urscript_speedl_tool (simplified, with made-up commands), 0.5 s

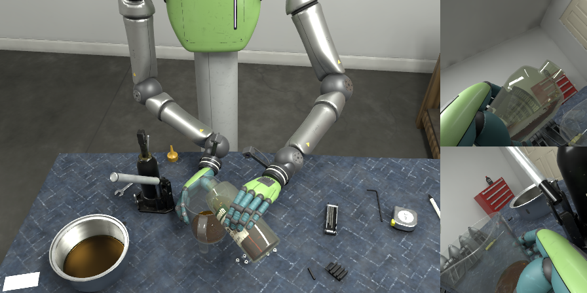R -69 949 737, 30 32 -90, -95 -1 -33, 96, tips 15 -19 120, 21 96 126, 4 94 126, -13 91 122, -28 89 109. L 16 833 618, -48 58 -65, 30 81 50, 67, tips 18 -8 124, 20 -92 127, 4 -88 125, -12 -91 122, -28 -90 109. Camera 1006, -2 69 73, 100 2 0

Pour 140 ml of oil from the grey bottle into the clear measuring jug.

right: speedl(in_tool([0.000, 0.000, 0.000, 0.00, 0.00, 0.00]), a=5)
right: rq_move(31)
right: set_thumb([0.000, 0.000, 0.000])
right: set_index([0.000, 0.000, 0.000])
right: set_middle([0.000, 0.000, 0.000])
right: set_ring([0.000, 0.000, 0.000])
right: set_little([0.000, 0.000, 0.000])
left: speedl(in_tool([0.005, 0.009, 0.004, -0.04, 0.08, -0.11]), a=5)
left: rq_move(118)
left: set_thumb([0.000, 0.000, 0.000])
left: set_index([0.000, 0.000, 0.000])
left: set_middle([0.000, 0.002, 0.000])
left: set_ring([0.000, 0.000, 0.000])
left: set_little([0.000, 0.000, 0.000])
